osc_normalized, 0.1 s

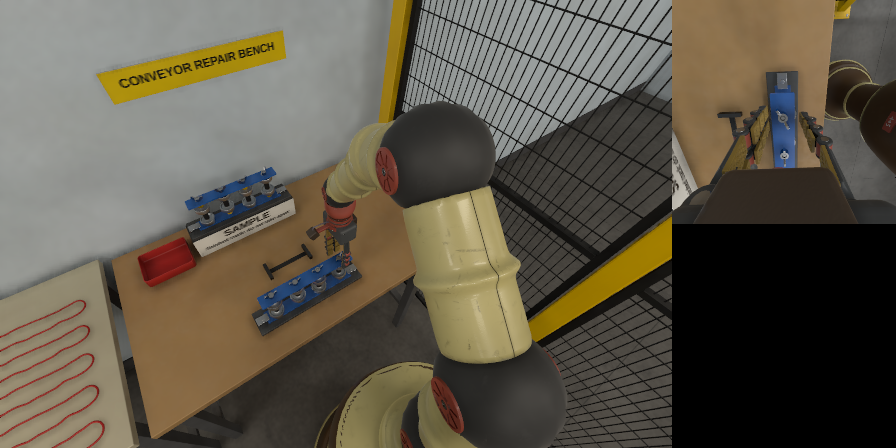R 522 8 150, -1 0 -100, -96 -27 1, 51. Base. Camera 49 169 937, 59 -19 -79, -30 -95 0

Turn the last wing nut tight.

[0.002, 0.000, -0.005, -0.003, 0.001, 0.000, 0.84, 0.000, 0.000, 0.000]
